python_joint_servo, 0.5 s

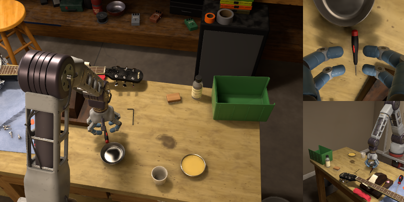R joints 1 26 126 1 29 -115, 689 -3 47, 0 1 -100, -41 91 1, 30, tips 18 -23 131, 18 23 131, -18 23 131, -18 -23 131. Torso joints 466. Base. Camera 4 -371 1194, 60 15 -79, 21 -98 -2
arm.servo_j([0.010, 0.452, 2.192, 0.011, 0.500, -2.010])
arm.gripper.move(0.030)
arm.move_thumb(0.018, -0.023, 0.131)
arm.move_index(0.018, 0.023, 0.131)
arm.move_middle(-0.018, 0.023, 0.131)
arm.move_ring(-0.018, -0.023, 0.131)
torso.move(0.466)
base.move(0.000, 0.000, 0.000)

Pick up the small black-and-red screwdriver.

arm.servo_j([0.009, 0.466, 2.210, 0.012, 0.472, -2.020])
arm.move_middle(-0.018, 0.022, 0.131)
